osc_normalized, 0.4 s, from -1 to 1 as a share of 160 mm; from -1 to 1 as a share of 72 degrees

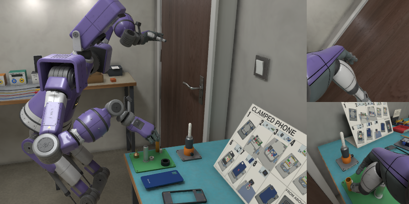R 457 -193 86, 28 50 -82, 87 -49 0, 15, tips 15 26 124, 15 68 125, 6 44 74, -10 40 66. L 443 297 447, 94 27 -22, 25 -96 -10, 96, tips 15 12 123, 21 -106 124, 4 -106 125, -13 -107 122. Base. Camera 612 -1295 664, -13 93 -35, 99 14 0

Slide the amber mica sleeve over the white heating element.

[0.040, 0.067, -0.079, 0.000, 0.000, 0.000, 0.69, 0.000, 0.000, 0.000, 0.000, 0.000, 0.000, 0.000, 0.000, 0.000, 0.000, 0.000, 0.000, 0.000, 0.000, 0.000, 0.000, 0.000, 0.000, -1.00, 0.000, 0.000, 0.000, 0.000, 0.000, 0.000, 0.000, 0.000, 0.000, 0.000, 0.000, 0.000, 0.000, 0.000, 0.000]
